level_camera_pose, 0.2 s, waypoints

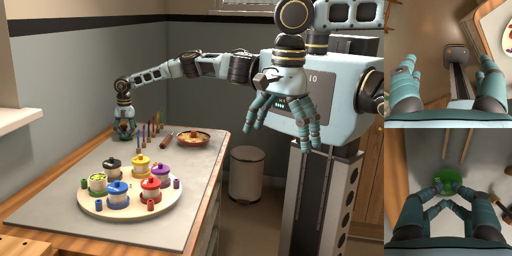R -277 522 1397, 0 100 0, 100 0 3, 9, tips 19 -13 130, 19 12 131, -19 2 128, -19 -8 129. L 176 226 626, 0 100 0, -67 0 74, 112, tips 19 66 131, 19 -66 131, -19 -66 131, -19 66 131. Base. Camera 561, 1 33 94, 100 -2 0
R431630599500600500600500503009t500500500i500500500m500500500r500500500 L544557407500600500433500574112t500500500i500500500m500500500r500500500 B500500500

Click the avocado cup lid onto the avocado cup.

R431622594500600500600500503000t500520491i500470482m500477484r500525484 L544557406500600500432500574112
